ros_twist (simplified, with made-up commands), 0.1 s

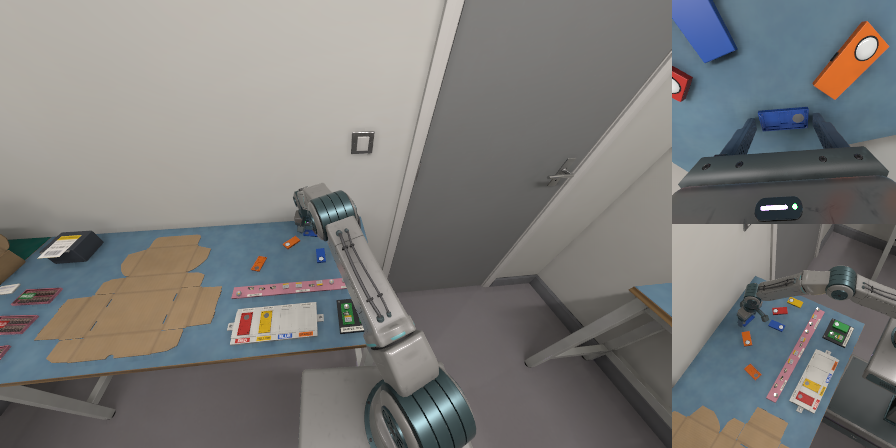R 734 220 18, 21 -3 -98, 17 99 1, 81. Base. Camera 7 146 734, 73 -4 -68, -5 -100 0

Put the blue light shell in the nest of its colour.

twist: {linear: {x: 0.002, y: -0.001, z: 0.025}, angular: {x: 0.00, y: 0.10, z: 0.61}}
gripper: {position: 0.081}
cmd_vel: {linear: {x: 0.000, y: 0.000}, angular: {z: 0.00}}
